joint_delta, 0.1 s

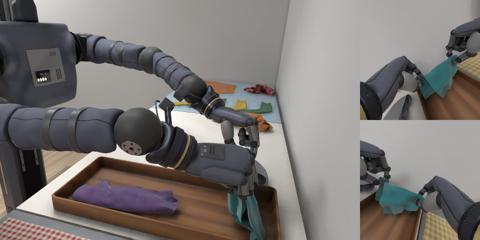R joints 74 24 -56 42 85 -36 -10, 826 -191 122, 32 38 -87, 89 19 41, 0, tips 16 40 123, 16 55 124, 6 45 63, -10 43 56, -22 42 51. L joints 87 0 -95 43 44 -32 74, 807 -70 121, 39 -32 -87, -91 1 -41, 0, tips 14 -40 123, 17 -55 124, 7 -45 63, -10 -43 56, -22 -42 51. Torso joints 557. Base. Camera 888 -612 401, -39 86 -34, 90 43 4

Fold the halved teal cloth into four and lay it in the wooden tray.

R487521488538482490539500t500511496i503488495m500500500r500499501l500500500 L494506500528495472515500t502487495i502513494m500500501r500500500l500500500 B500500500
